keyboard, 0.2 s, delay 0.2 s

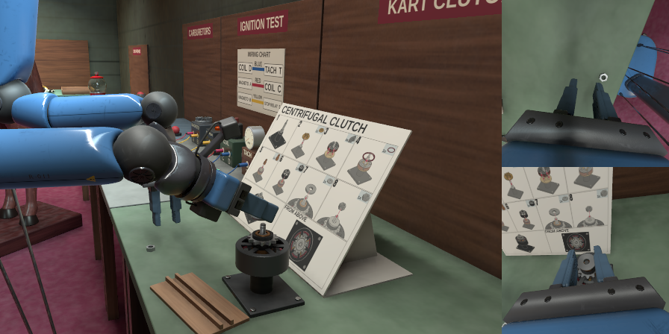R 21 240 656, 71 50 49, 56 0 -83, 31. L -171 334 847, 5 99 -10, -90 0 -44, 30. Base. Camera 1234, 0 25 97, 100 -2 0

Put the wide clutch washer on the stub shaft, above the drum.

R> x4 L> a5 f4 s4 i1 e1
